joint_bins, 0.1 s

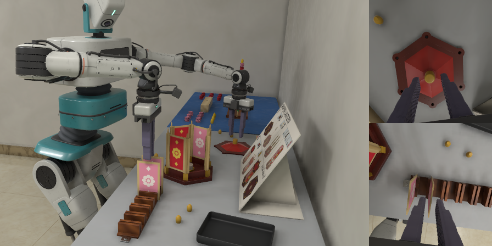R joints 109 58 -108 113 98 -84 43, 418 -267 162, 0 0 -100, 18 -98 0, 20. L joints 81 44 -88 69 85 -84 -80, 563 331 73, 0 0 -100, 96 -27 0, 40. Torso joints 314. Base. Camera 869 -1168 559, -33 90 -28, 93 36 3

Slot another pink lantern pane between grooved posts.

126 128 127 128 126 130 128 40 128 128 128 128 128 128 128 80 128 128 128 128
